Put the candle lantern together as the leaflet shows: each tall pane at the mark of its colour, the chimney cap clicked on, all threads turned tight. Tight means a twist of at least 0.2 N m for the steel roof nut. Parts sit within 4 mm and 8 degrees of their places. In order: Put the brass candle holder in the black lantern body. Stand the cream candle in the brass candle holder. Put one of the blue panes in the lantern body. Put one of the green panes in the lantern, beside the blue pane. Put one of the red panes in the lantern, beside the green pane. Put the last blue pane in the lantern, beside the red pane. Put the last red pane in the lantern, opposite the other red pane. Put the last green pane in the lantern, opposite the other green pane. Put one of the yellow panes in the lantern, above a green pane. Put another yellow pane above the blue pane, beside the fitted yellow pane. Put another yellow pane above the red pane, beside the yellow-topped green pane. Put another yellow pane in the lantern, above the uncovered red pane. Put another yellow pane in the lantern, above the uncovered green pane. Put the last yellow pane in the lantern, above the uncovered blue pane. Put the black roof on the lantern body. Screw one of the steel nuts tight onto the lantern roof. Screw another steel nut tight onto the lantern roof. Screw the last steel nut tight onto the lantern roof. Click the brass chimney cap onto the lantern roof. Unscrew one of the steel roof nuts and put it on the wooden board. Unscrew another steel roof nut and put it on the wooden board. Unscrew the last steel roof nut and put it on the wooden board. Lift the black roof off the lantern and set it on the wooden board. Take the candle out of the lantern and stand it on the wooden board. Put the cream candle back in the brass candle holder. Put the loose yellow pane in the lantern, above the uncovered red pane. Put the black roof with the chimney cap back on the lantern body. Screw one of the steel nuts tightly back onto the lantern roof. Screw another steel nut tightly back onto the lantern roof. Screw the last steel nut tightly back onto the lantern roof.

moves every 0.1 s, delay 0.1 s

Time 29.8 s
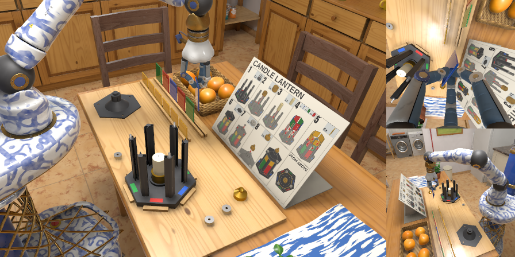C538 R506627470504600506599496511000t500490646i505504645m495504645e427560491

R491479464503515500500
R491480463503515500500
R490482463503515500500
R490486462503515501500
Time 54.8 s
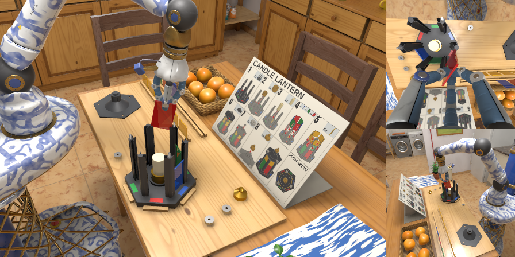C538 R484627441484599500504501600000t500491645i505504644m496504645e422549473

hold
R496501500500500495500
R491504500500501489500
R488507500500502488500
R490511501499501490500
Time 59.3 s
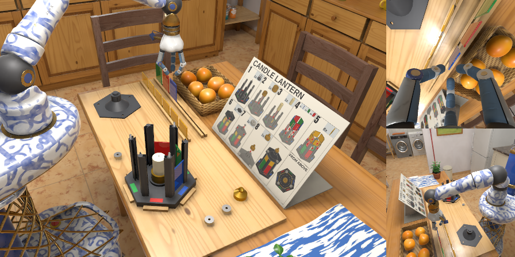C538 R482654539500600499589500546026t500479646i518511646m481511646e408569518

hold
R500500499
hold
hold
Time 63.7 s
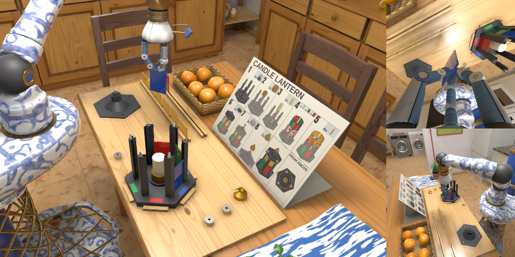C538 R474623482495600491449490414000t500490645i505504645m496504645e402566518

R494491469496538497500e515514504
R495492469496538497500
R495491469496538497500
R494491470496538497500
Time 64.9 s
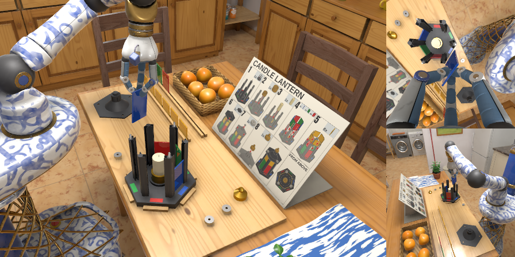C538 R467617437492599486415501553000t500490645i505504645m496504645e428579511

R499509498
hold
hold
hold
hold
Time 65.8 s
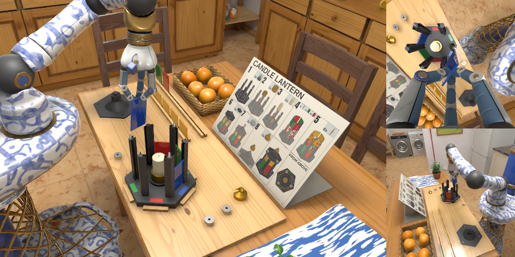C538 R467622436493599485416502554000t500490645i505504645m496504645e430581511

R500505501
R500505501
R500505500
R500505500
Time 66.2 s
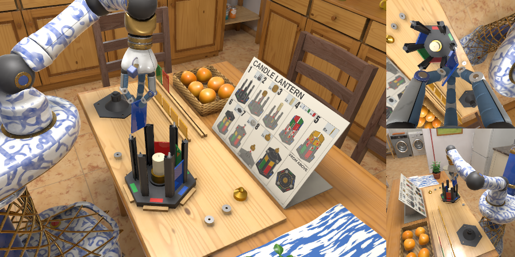C538 R467624437493599486416502554000t500490645i505504645m496504645e430582512

R501505501
R502505502
R501505501
R500505500
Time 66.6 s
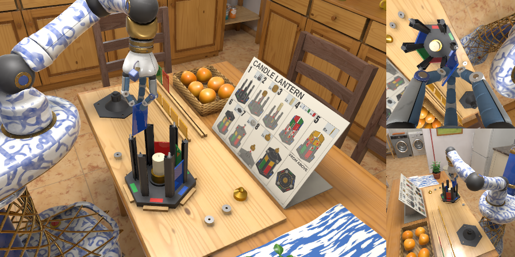C538 R468627437493599486416502554000t500490645i505504645m496504645e430583512

R499504500
R499502500
hold
hold
R498502496504500498500
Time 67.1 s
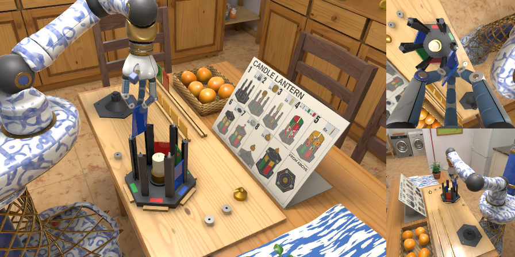C538 R467628437493599486416502554000t500490645i505504645m496504645e430583513

R496505493508500496500e505490488
R496508491509500495500
R497512493508499495500
R497518496505500497500
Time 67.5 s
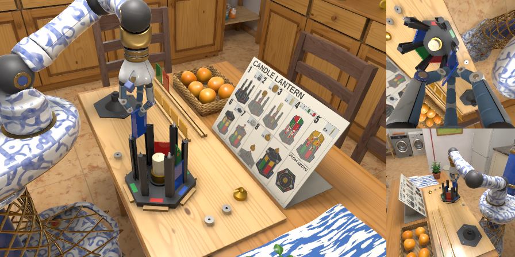C538 R466630435497600495416500554000t500490645i505504645m496504645e431580509

R498526499
R499537500
R499546500e509522505
R499547500
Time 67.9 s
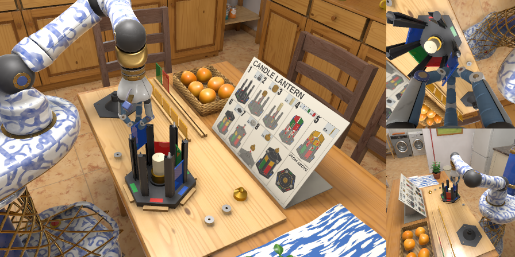C538 R466642434500600500416500554000t500490645i505504645m496504645e433582508

R499543500t500520487i476486480m524485479
R499531499t500507496i491495494m509494494
R499519499499500500500t500499500i501500500m500501500
R499509499t500499500i501501500m499501500
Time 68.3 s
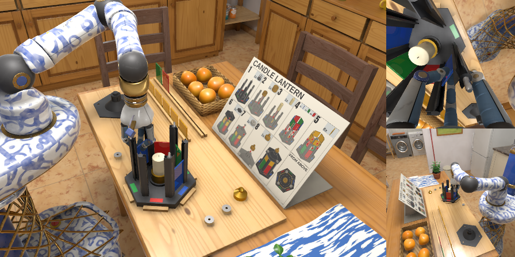C538 R466661434500600500416500554000t500490646i505504645m495504646e437590509

Rt500499500i502501500m499501500
Rt500499499m499500499
Rt500498499i502501499m499500499
Rt500498499m499500499
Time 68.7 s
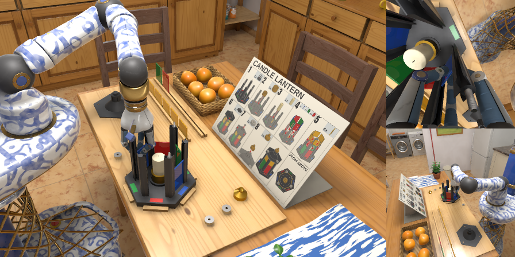C538 R466663434500600500416500554006t500487646i508506645m493506646e437591509

R500498500t500498500m498501500
R500493500t500493501i508503502m491505501
R500485501t500494501i508504502m490505501e498496500
R501473501i507503502e495490500
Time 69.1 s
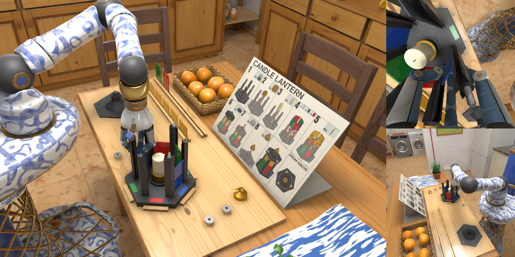C538 R466662434500600499416500554011t500484646i510507645m490507646e437590509

R501462501i504502501e493485498
R501454501m498500500e492481497
R501452505501498500500e490480499
R502461520501493501500i501500500
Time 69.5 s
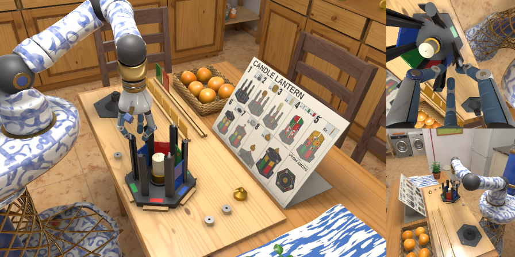C538 R466646434500600499416501554025t500479646i517510647m482511646e434584509

R504474535500486501500
R505490544500475500500
R504501545501466500500
R504505541501462501500e471495518
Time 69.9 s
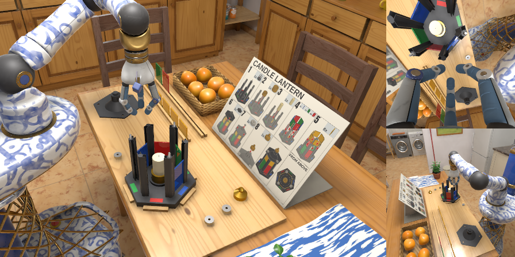C538 R467634447500600499406501533025t500479646i518510647m482510646e423579516

R504506536500461501500e475496513
R504506534500461501500e475493510
R503505533501461500500e476490507
R503505533501461500500e477490505
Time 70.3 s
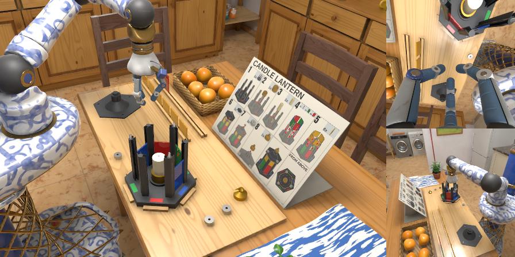C538 R468637464500600499403499475025t500479646i518510647m482510646e411576522

R503505533501461501500e479490503
R503505533500461500500e481491502
R504505533500461500500e482491501
R503505533500461500500e484491499
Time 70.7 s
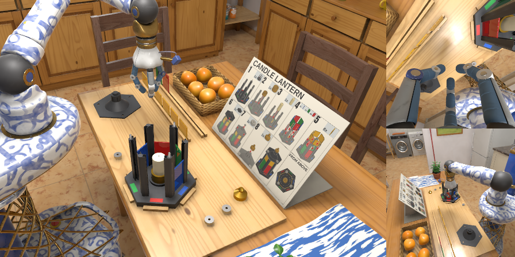C538 R469639479500600499435499424025t500479646i518510647m482510646e401572524

R503504533501461500500e486491498
R503504533501461500500e489492498
R503505533500461501500
R504506533500461501500
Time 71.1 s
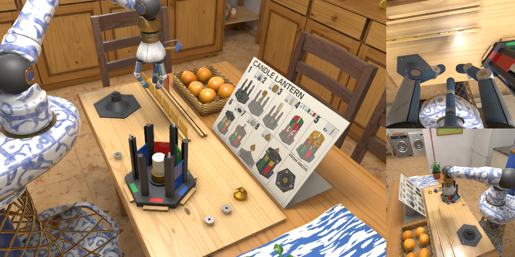C538 R470641494501600499490499400025t500479646i518510647m482510646e395569523

R504505533501461500500
R503505532501461500500e495495497
R502505533501461500500e497498498
R503505534500461500500
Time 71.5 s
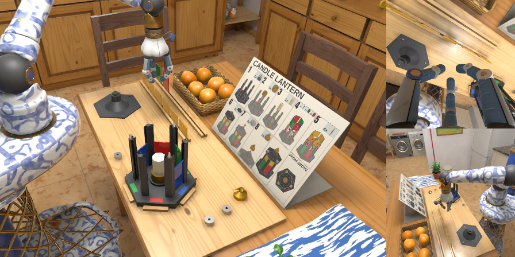C538 R471644509500600499549499413025t500479646i518510647m482510646e392566522

R504505533500461500500
R504505533501461501500
R503505533501461501500e505501500
R503505533500461500500
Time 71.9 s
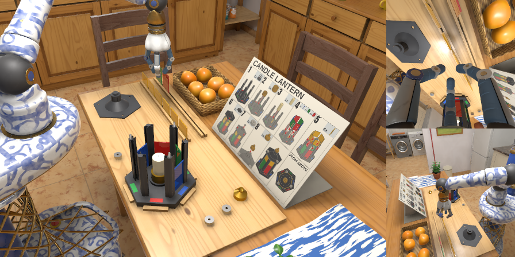C538 R472646524500600500590500456025t500479646i518510647m482510646e393565521

R503506534501461500500
R504506538501462501500
R505507543501464501500e511513506
R504510543501472500500
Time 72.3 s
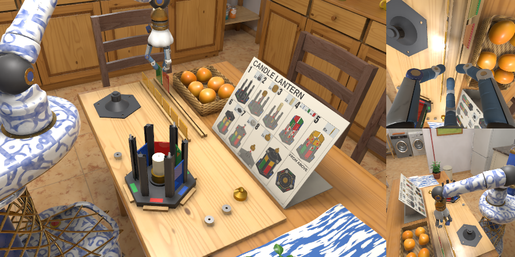C538 R473648540500600499599500515025t500479646i518510647m482510646e397567522

R503513538501481500500
R503514525501490500500
R502513513
R501508504
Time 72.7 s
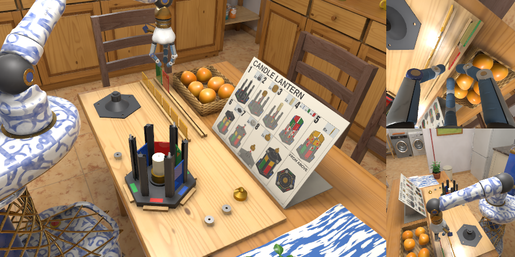C538 R474654556500600499589501545025t500479646i518510647m482510646e401575525

hold
hold
hold
hold
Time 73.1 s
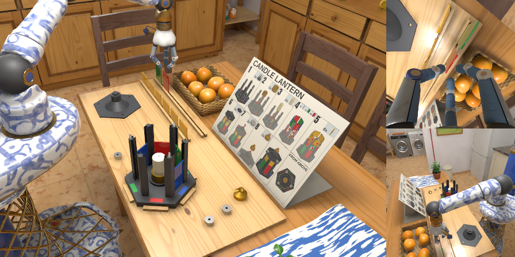C538 R474656557500600500589500545025t500479646i518510647m482510646e402576526

R500505500t500504500i496498500m504498500
R501511501
R502519501t500504500i496498500
R502524501t500504500i495497500m504498500
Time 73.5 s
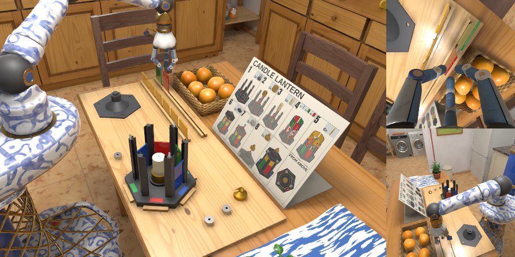C538 R474659557500600500589500545019t500483646i515509647m485509646e402577526

R501521500t500504500m504498500
R500514500t500504500i495497500m504498500
R500506500t500504500i495497500m504498500
Rt500504500i495497500m504498500
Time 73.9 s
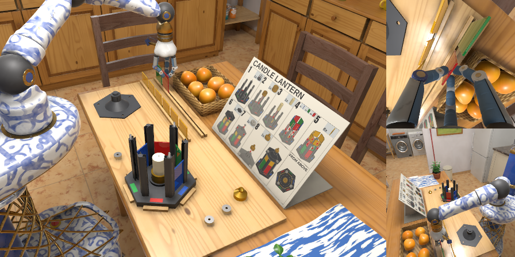C538 R475667558500600500589500545009t500487646i511506647m489507646e404581528

R500500499t500499500i499499499m504497500
Rm504497500
R500500500i501500499m505497500
Rt500502499i499499499m501499499
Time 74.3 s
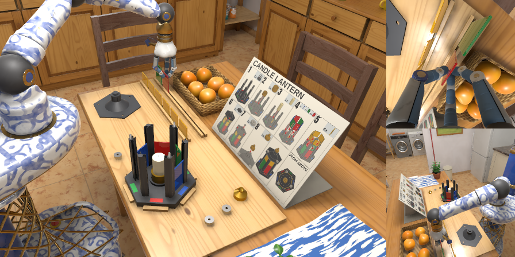C538 R475667557500600500589500545006t500486647i508505646m493505647e404581528

Rt500513494i485491491m514492490
Rt500523487i473485480m525485478
R500498500t500528481i467481470m531481469
R500492500i469482471
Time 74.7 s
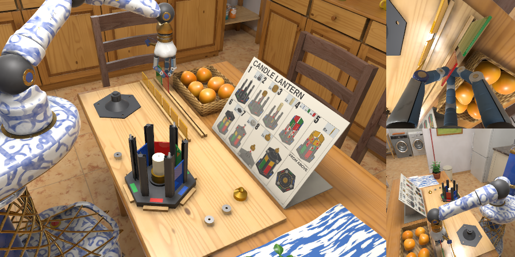C538 R475667558500600500589500545000t500489646i506504645m495504645e404581528

R500484500t500526482
R500471500e495491497
R500460500
R499454497500502500500
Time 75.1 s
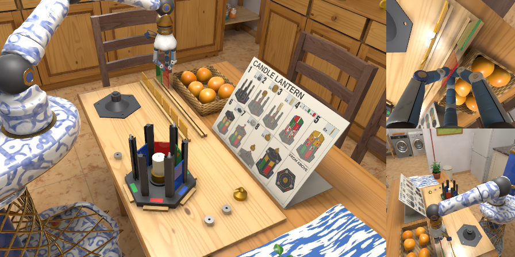C538 R475658557500600500589500545000t500490645i505504645m495504645e403578527

R500451491500505500500
R500459477500509499500
R500469462499512499500
R499478453499516499500e487480488
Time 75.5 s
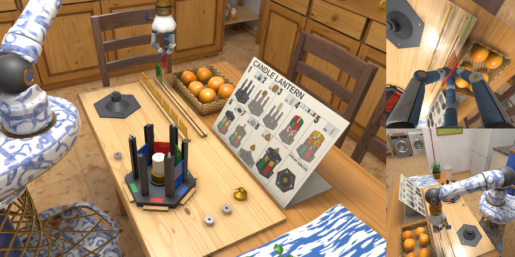C538 R475639550501600501593498536000t500490645i505504645m495504645e400569521

R499485449500520499500e487483489
R498488448500523499500
R499488447500524498500
R499487447500524498500
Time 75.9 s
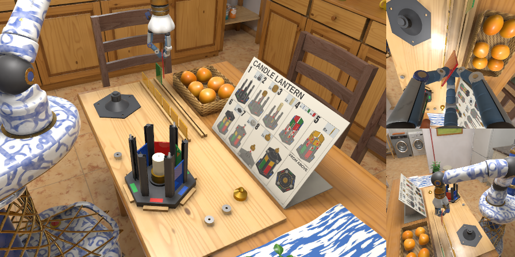C538 R475632528503600501600496505000t500490645i505504645m495504645e394560515

R499487448500524498500e494489490
R499488448500523499500e496492492
R499488448500523499500e499493491
R500488447501524498500e500493491
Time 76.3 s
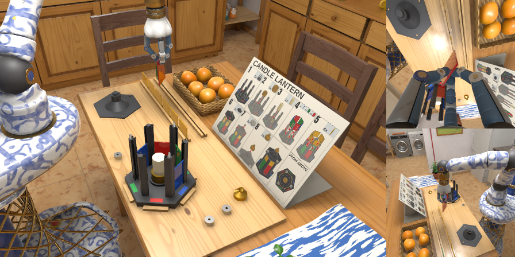C538 R475627505506600501595494470000t500490645i505504645m495504645e392554510

R499488447501524498500e503494492
R499487448501524498500
R500488448501524498500
R500488448501523498500
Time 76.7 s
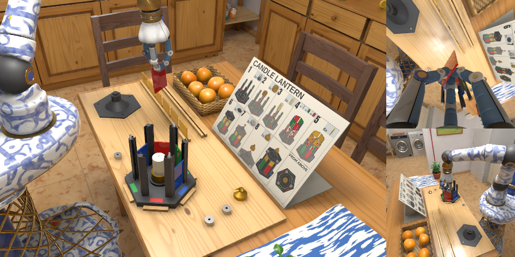C538 R476621481509600501578494437000t500490645i505504645m495504645e393550505

R499488448502523498500
R499489448502524499500e517499490
R499491448502524499500e520501490
R500494448502523498500e521500487
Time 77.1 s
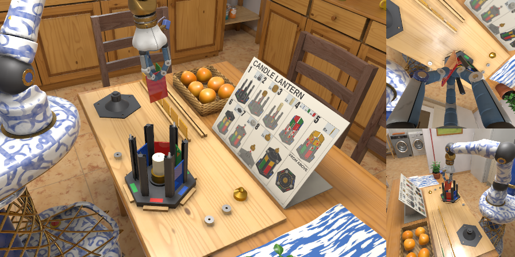C538 R476616458512599501550495414000t500490645i505504645m495504645e399549500

R499496447502523498500e522500483
R499498446502522498500e524500480
R499498447502521498500e525501478
R499499447502518499500e525501474
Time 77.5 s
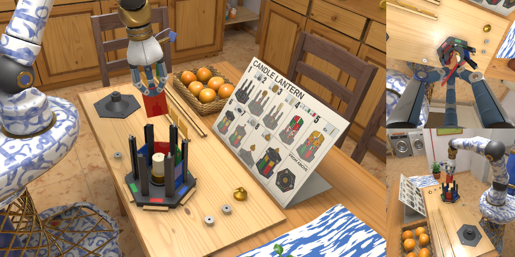C538 R477615434515599501518499402000t500490645i505504645m495504645e409548492

R499500448502514499500e524502471
R500505452501510499500
R500511460500506499500
R500514476
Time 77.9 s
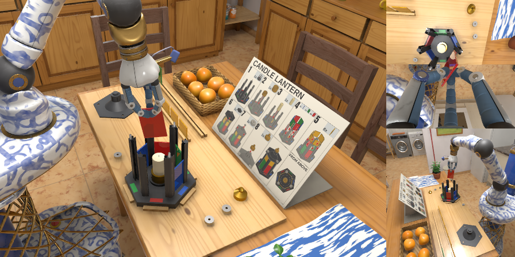C538 R477616412516599502498502400000t500490645i505504645m495504645e420549479

R499514490
R500508498
R500502500
R500500500
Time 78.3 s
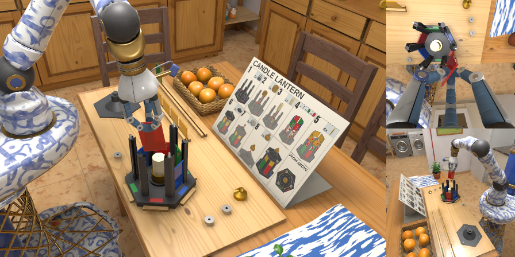C538 R477621408516599501497502400000t500490645i505504645m495504645e424551475

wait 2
R500501500500501500500
R500503499
R501504498500500500500
R500505499
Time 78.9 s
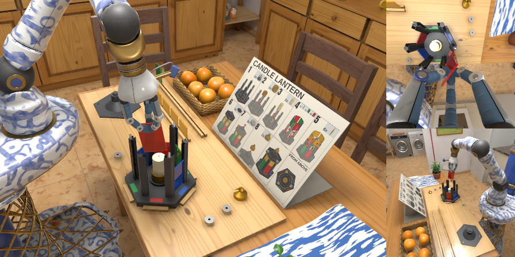C538 R477622408517599501496501400000t500490645i505504645m495504645e424551475

R500505500
R500505500
R499505499
R497505500
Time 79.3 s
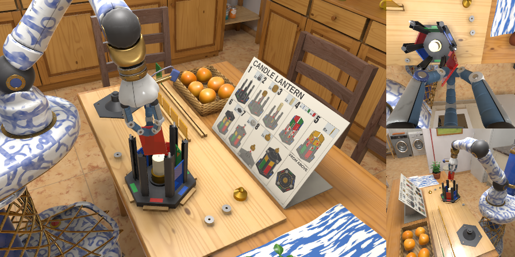C538 R477624407517599501496501400000t500490645i505504645m495504645e425551475

R497505501
R499504501
R501505500
R501504499
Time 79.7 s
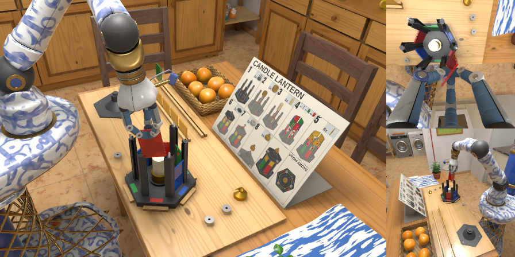C538 R476626407517599501496501400000t500490645i505504645m495504645e425551475

R500502500
hold
hold
hold
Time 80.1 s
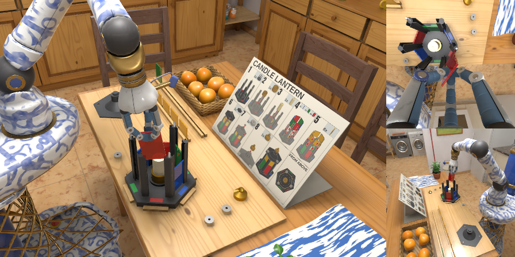C538 R477628407517599501496501400000t500490645i505504645m495504645e425552475

R504502500500500505500
R507504500500501509500
R509508500500501510500
R507513500500501508500e521518499
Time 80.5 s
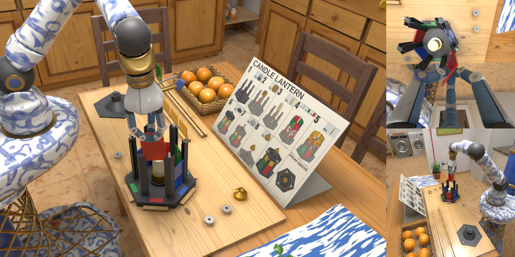C538 R479629407508600500496501400000t500490645i505504645m495504645e429555475

R504519500500501504500
R501526500
R499537499500500500500
R499546500
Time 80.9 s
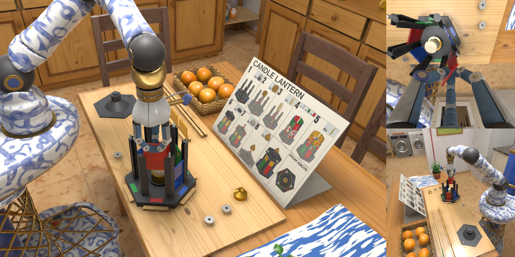C538 R480639407502600500495500400000t500490645i505504645m495504645e436561475

R500547500e514518500
R499542500t500520488i476486480m524485479e514518500
R499531500t500507496i491495494m509494494
R499519500t500499500i501500500m499500500
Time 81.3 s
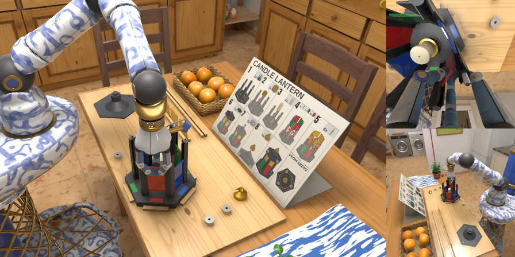C538 R480659407502600501495501400000t500490645i505504645m495504645e443568474

R499509500t500499500i501501500m499501500
Rt500499500i501501500m499501500
R500499500t500499499i501501499m499501499
Rt500498499i501500499m499500499
hold
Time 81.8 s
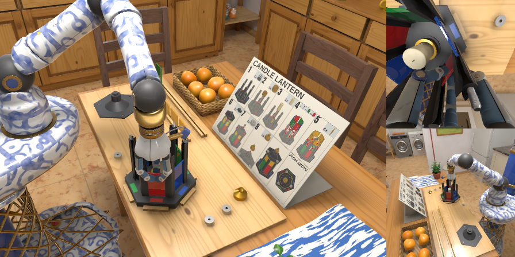C538 R480663407502600500495501400005t500487646i507506645m493506646e444570473

Ri501500500
R500496500t500494501i507504501m492504501
R500488500i509505501m491505501
R501477500i508504501m491504501
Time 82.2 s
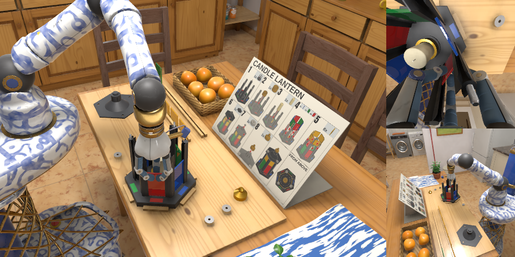C538 R480661407502600500495500400013t500483646i511507645m489507645e444570474

R501465501i505502501
R500455501i503501501
R500449503e485484505
R500455515500499501500e483486512
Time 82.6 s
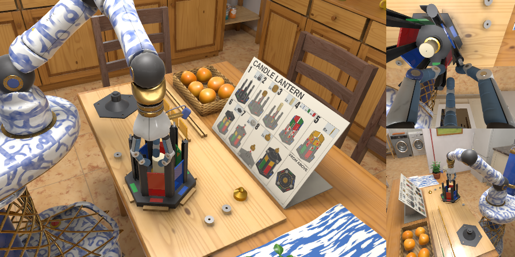C538 R480645408503600500495500400024t500480646i517510646m482510646e439563474

R499468533500496501500e478486522
R498482546500493500500m500501500e475488529
R497495552500489500500
R497502554501485501500
